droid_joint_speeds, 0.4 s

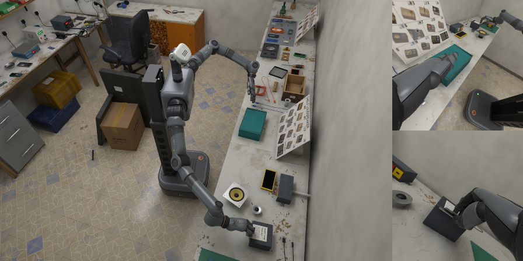R joints 8 54 31 52 97 -44 -64, 538 -742 892, 56 -6 -82, 82 -7 57, 0, tips 17 43 122, 25 58 124, 6 61 123, -13 57 120. L joints 64 83 -85 84 -32 73 144, 474 246 984, -64 -31 -70, -62 75 23, 29, tips 58 -103 74, 33 -143 96, 6 -153 101, -22 -145 97. Torso joints 658. Base. Camera 391 -1237 2260, -13 64 -76, 99 14 -5

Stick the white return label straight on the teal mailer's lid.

[-0.10, 0.09, -0.07, 0.19, 0.01, 0.06, 0.22, 1.00, 0.000, 0.010, -0.003, 0.000, -0.010, -0.003, 0.000, -0.003, -0.002, 0.000, -0.006, -0.001, -0.01, 0.01, 0.00, 0.01, 0.00, 0.00, -0.01, 0.71, 0.000, 0.000, 0.000, 0.000, 0.000, 0.000, 0.000, 0.000, 0.000, 0.000, 0.000, 0.000, 0.001, 0.000, 0.000, 0.000]
